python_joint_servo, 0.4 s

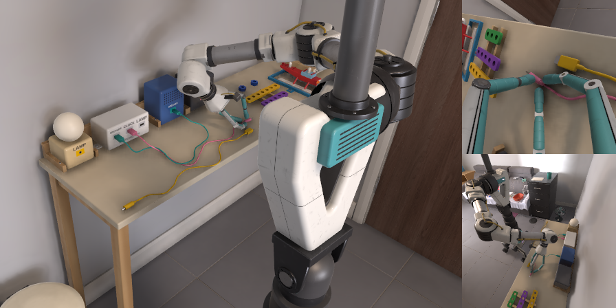R joints 84 37 -99 73 -128 105 134, 593 -407 15, -8 -72 -69, 7 69 -72, 15, tips 0 -14 200, 11 7 199, -12 7 199. Torso joints 284. Base. Camera -318 578 831, 56 -59 -58, -68 -73 8
arm.servo_j([1.464, 0.653, -1.727, 1.271, -2.229, 1.834, 2.334])
arm.gripper.move(0.015)
arm.move_thumb(0.000, -0.014, 0.200)
arm.move_index(0.011, 0.007, 0.199)
arm.move_middle(-0.012, 0.007, 0.199)
torso.move(0.284)
base.move(0.000, 0.000, 0.000)

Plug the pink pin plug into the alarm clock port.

arm.servo_j([1.459, 0.655, -1.730, 1.269, -2.231, 1.829, 2.334])
arm.gripper.move(0.013)
arm.move_thumb(0.000, -0.027, 0.200)
arm.move_index(-0.005, -0.001, 0.195)
arm.move_middle(0.004, -0.001, 0.195)
